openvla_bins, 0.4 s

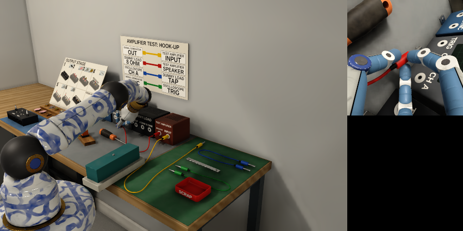R -257 36 1559, -51 48 72, 35 -65 68, 13, tips 0 -15 146, 10 6 145, -14 8 147. Base. Camera 631, -1 -94 -35

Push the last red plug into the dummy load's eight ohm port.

128 126 128 128 128 128 0 128 128 128 128 128 128 128 128 128 128 128 128
